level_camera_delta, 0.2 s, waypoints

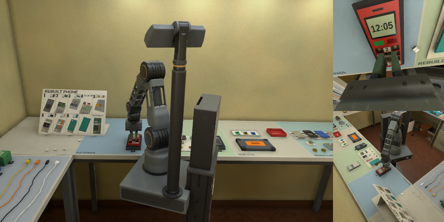R -170 674 1357, 0 100 1, 100 0 4, 16. Base. Camera 735, 1 35 94, 100 -4 0

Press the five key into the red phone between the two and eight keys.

R500507501500500500484 B500500500
